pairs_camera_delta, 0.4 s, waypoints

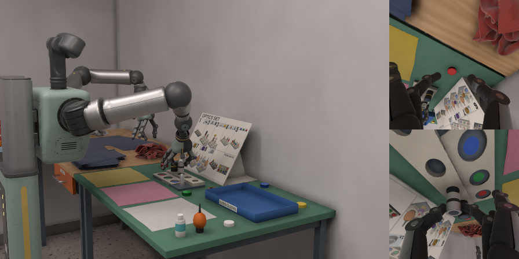R -63 154 2019, -7 79 61, -99 2 -14, 24, tips 0 -23 144, 23 80 145, 0 19 146, -23 80 145. L -230 35 2297, 18 98 4, 57 -14 81, 51, tips 0 35 145, 23 -102 129, 0 -34 147, -23 -102 129. Base. Camera 566, 0 -99 -17

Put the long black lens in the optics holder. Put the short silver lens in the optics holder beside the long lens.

R: position x=+1 y=+2 z=-1 grip=-15 thumb thumb_x=+0 thumb_y=+11 thumb_z=-4 index index_x=+0 index_y=+0 index_z=+0 middle middle_x=+0 middle_y=-18 middle_z=-7 ring ring_x=+0 ring_y=+0 ring_z=+0 | L: position x=+0 y=+0 z=-1 grip=+1 thumb thumb_x=+0 thumb_y=+1 thumb_z=+0 index index_x=+0 index_y=+0 index_z=+0 middle middle_x=+0 middle_y=+0 middle_z=+0 | base forward=+0 left=+0 turn_left=+0.0
